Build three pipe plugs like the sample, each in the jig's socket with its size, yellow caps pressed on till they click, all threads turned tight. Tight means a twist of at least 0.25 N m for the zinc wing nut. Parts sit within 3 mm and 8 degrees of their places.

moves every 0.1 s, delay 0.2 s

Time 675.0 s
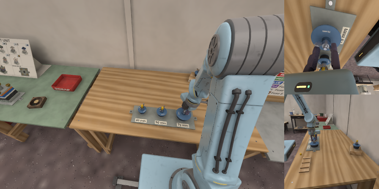C549 R569643344500600500525500403032e550524302

R492501501499555500500e477504503
R493501502499555500500e477506504
R494501504500555500500e476507505
R494500505500556499500e474508507
R496500506499555499500e473510508
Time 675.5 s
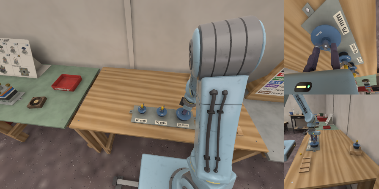C549 R565643344500600500435500424032e538527304

R497501507499554500500e472513509
R499501507500554500500e471515510
R500501508500555500500e470517512
R502501508499555500500e471520514
R503501507499555500500e472522514
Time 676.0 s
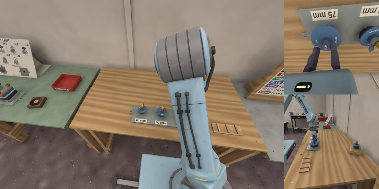C549 R564643348500600500400500508032e525532307

R505501506499556500500e472524514
R506501505500555500500e474526515
R507501504500554500500e476527516
R507501503499553500500
R506501502499539500500
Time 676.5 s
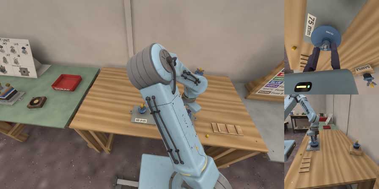C549 R566643351500600500466500594032e507547317

R504500500500524500500
R503500500500518500500
R503500500500517500500
R503500500500516500500
R503500499500516500500
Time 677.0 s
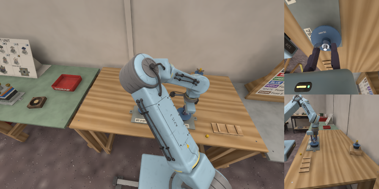C549 R569643351500600500517500599032e503555321

R503500499500516499500e493512505
R503500499500517499500
R502500499500517500500
R502500499500516500500
R502500499500513500500
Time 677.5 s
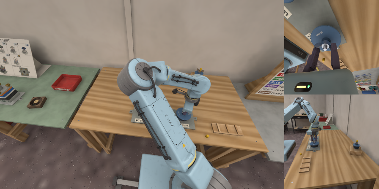C549 R570643351500600500543500590032e500559323

R501500500500508500500
R501500500500506500500
R501500500500506500500
R500500500500500500500
hold
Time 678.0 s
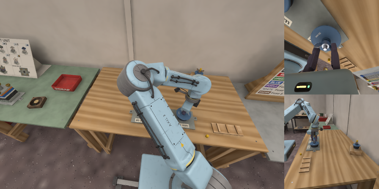C549 R570643351500600500559500581032e499562324

hold
hold
hold
R498500502500485500504
R497500504500472500500
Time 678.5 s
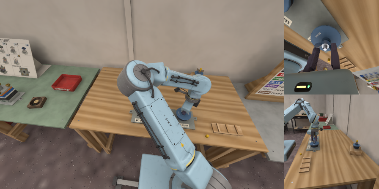C549 R570643351500600500557500582032e499562324

R498495503500479500500
R501488499500492500490
R507484491500496500500
R514486482500494500500
R524497470500490500500
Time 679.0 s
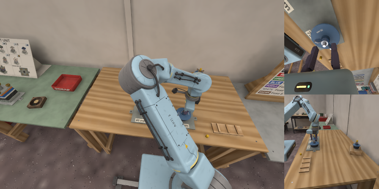C549 R571639350500600500530500595029e503553320

R531511461500486500500e531483505
R535517457500484500500e540485509
R535517456500484500500e546485510
R532516459500486500500
R528517464500487499500
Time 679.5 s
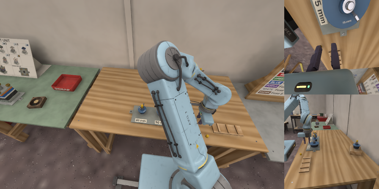C549 R587643330500600500505500600026e522544322

R517516478500492499500
R508514490500497500500
R502509497
hold
hold
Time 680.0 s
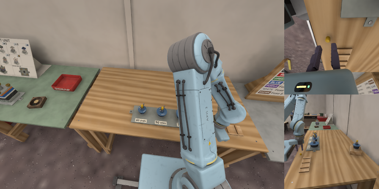C549 R595651319499600500492500600026e538542326

hold
R502507500500500499500
R503514500
R502516500499500500500
R500515500
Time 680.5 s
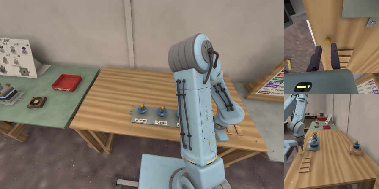C549 R596654319501600500492500600026e540545329

R500511500
R500507499
R500504498
R500502497
hold
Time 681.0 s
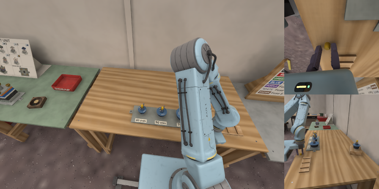C549 R596660319500600500492500600026e542548333

hold
hold
R500499500500500500474
hold
R500500500
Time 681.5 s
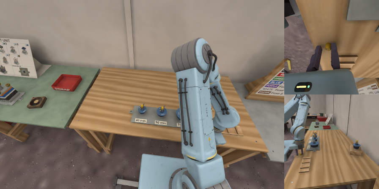C549 R596660318500600500492500600023e542549333

hold
hold
hold
hold
hold
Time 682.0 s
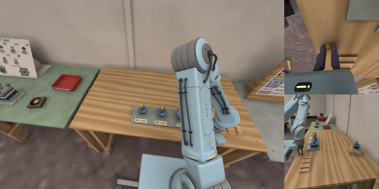C549 R596660318500600500492500600014e542549333

R499492501
R496483504500497500500
R484476516500489500500e471483476
R472473531500480500500e458483470
R463472539500475500500e456484466
R462473541500473500500e463486467
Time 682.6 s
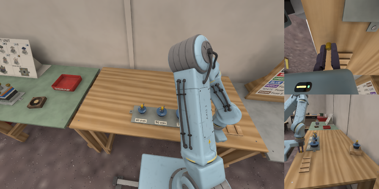C549 R591652323500600500481500598014e531542323

R462474541500473500500e472489470
R464476539500475501500e479492475
R473482528500482501500e488495484
R483488518501488500500e493497491
R492494509501494500500e497498496
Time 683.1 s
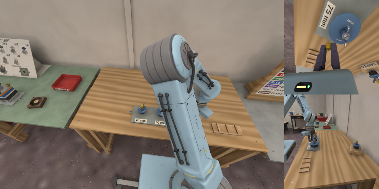C549 R574638343501600499441501581014e518537310

R498499503e501500499
hold
hold
R495503502
R492507504
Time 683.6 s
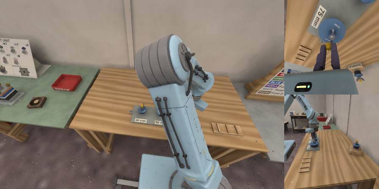C549 R569635348501600500433500574014e516536308

R494508503
R498508501
R500508500
R500508500
R500507500
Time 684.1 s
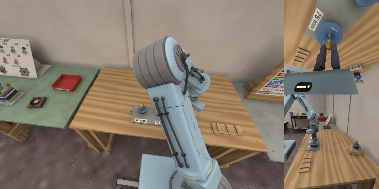C549 R567639349501600500433501574014e514538310

R500506500
R500505500
R500505500
hold
hold
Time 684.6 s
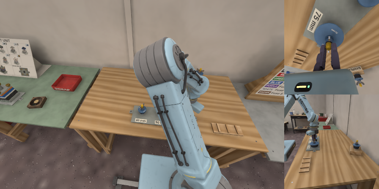C549 R567642349501600500433500574014e515539312

R500502500
R500500500
R499499500
R500498500
R500498500
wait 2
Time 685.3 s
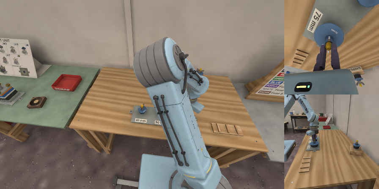C549 R567641349501600500433501574014e515539311

R500500500
R500502500500500500513
hold
hold
hold
R500499500
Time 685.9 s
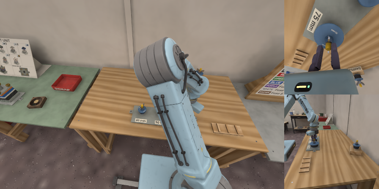C549 R567642349501600500433500574027e515539312

R499494501
R498487501500500500540
R499475501500500500540e498490484
R500463501500500500540e500486477
R500454500500500501540e503482471
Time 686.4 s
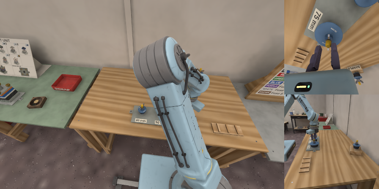C549 R566638349501600500433501574027e515538310

R501452499500500501540
R501463499500500500540
R501477500500500500535
R500489500
hold
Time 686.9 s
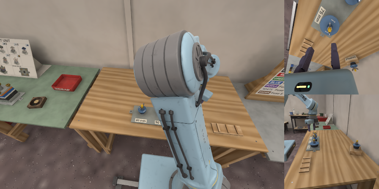C549 R567615349500600500433500574064e517529294

hold
hold
hold
hold
hold
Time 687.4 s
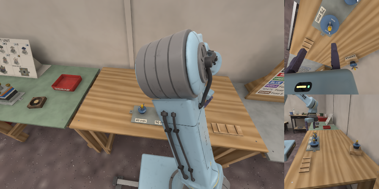C549 R567614349500600500433500574072e517528294

hold
hold
hold
hold
hold
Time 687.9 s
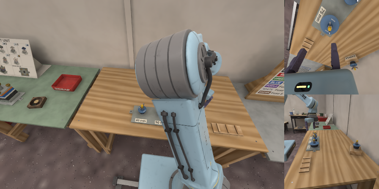C549 R567614349500600500433500574072e517528294

done
